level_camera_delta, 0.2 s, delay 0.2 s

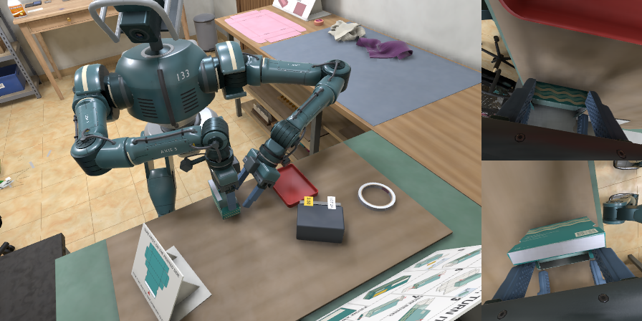R -100 640 583, 0 100 0, -39 0 92, 75. L -58 660 601, -61 75 -27, 40 -1 -92, 68. Base. Camera 693, -6 66 75, 100 9 0

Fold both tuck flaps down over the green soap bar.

R500500500 L494501497500500500500 B500500500
